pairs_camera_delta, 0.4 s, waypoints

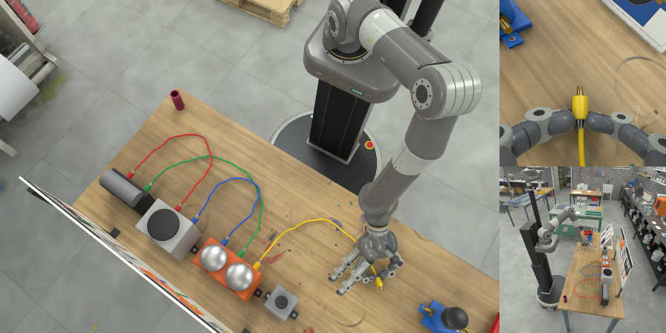R 382 339 1213, 12 90 42, -97 18 -12, 10, tips 0 -20 158, 30 126 156, 0 13 160, -30 126 156. Base. Camera 1297, -7 -38 -92

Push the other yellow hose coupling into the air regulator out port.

position x=-130 y=-18 z=-10 rotation rx=-0.1 ry=+6.5 rz=+25.3 grip=-10 thumb thumb_x=+0 thumb_y=+20 thumb_z=-13 index index_x=+0 index_y=+0 index_z=+0 middle middle_x=+0 middle_y=-29 middle_z=-20 ring ring_x=+0 ring_y=+0 ring_z=+0 | base forward=+0 left=+0 turn_left=+0.0
